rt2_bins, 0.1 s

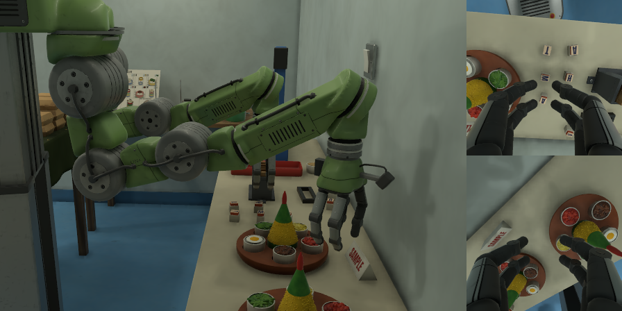R 513 -396 144, 0 0 -100, -79 -62 0, 50, tips 18 -33 146, 18 33 146, -18 33 147, -18 -33 146. L 483 -8 114, 0 0 -100, 21 98 0, 23, tips 18 19 147, 18 -19 147, -18 -19 147, -18 20 147. Base. Camera 155 -1112 514, 21 94 -28, 98 -22 1

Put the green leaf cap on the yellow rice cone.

1 128 128 128 128 128 128 153 128 128 128 128 128 128 128 128 128 128 128 128 128 128 128 128 128 128 209 128 128 128 128 128 128 128 128 128 128 128 128 128 128 128
